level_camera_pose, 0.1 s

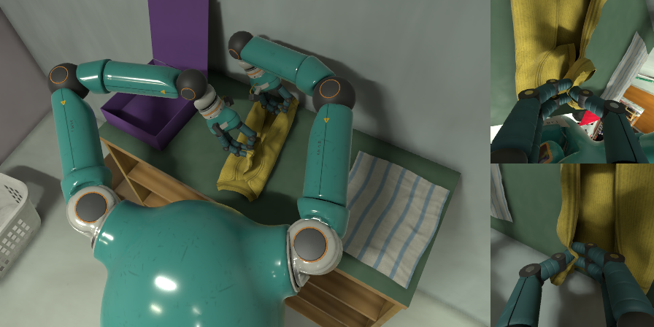R 63 856 753, 46 86 -19, -80 50 33, 0, tips 0 -4 142, 12 6 144, -12 7 144. L -40 822 590, 51 84 -20, 83 -54 -15, 0, tips 0 4 141, 12 -8 144, -12 -7 144. Base. Camera 1758, -5 83 55, 100 6 0
R516714438546586481420550533000t500500500i500500500m500500500 L490705397551584480583446485000t500500500i500500500m500500500 B500500500

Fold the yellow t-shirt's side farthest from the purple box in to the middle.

R516715438549585480422553532000t500520488i500483492m500482491 L488708398554581479580443484000t500481488i500518491m500516491
